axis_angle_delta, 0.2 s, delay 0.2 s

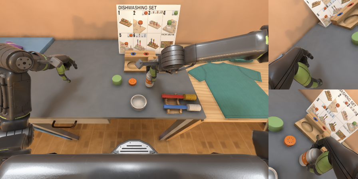R 453 -89 917, -1 0 -100, 99 15 -1, 39, tips 15 18 124, 24 73 125, 6 71 125, -9 41 57, -21 41 52. L 451 316 948, 11 -1 -99, -99 10 -11, 48, tips 15 -4 124, 15 -90 126, 6 -44 74, -10 -40 66, -21 -39 60. Base. Head 0 54. Camera 95 1 1307, 58 0 -81, 0 -100 0

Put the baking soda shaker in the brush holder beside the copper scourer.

right position: 1.8 -1.9 2.1; rotation: -0.09 0.11 -0.99 0.5; gripper: 2.4; thumb: 0.1 2.1 -0.5; index: -0.1 -1.1 -0.3; middle: 0.0 -1.0 -0.3; ring: -0.1 0.3 -0.2; little: 0.0 0.1 -0.2
left position: 0.0 0.0 0.0; gripper: 4.8; thumb: 0.0 0.0 0.0; index: 0.0 0.0 0.0; middle: 0.0 0.0 -0.1; ring: 0.0 0.0 0.0; little: 0.0 0.0 0.0
base: 0.0 0.0 0.0
head: 0.1 0.0
